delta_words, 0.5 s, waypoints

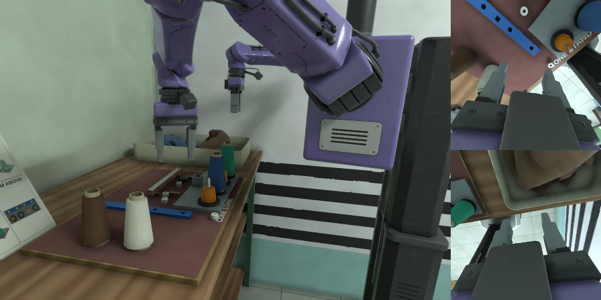R 44 105 1141, 0 100 0, 21 0 98, 50. L -111 170 644, 0 100 1, 95 0 30, 60. Base. Camera 341, 1 23 97, 100 -3 0

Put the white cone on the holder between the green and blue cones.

R right 0 tipaway 0 L left 54 down 20 near 124 tipnear 1 B500500500
